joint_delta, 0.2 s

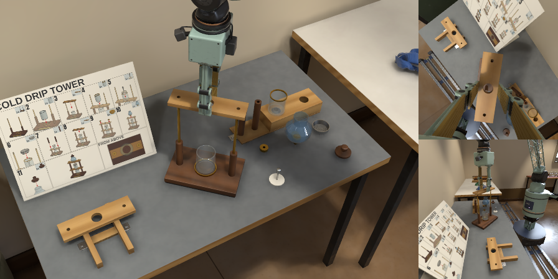R joints -1 31 91 0 58 -17, 830 19 316, 0 0 -100, 32 -95 0, 57. Torso joints 27. Base. Camera 300 893 1275, 35 -58 -74, -84 -54 3

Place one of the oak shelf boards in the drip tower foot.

R500501500501499499490 B500500500
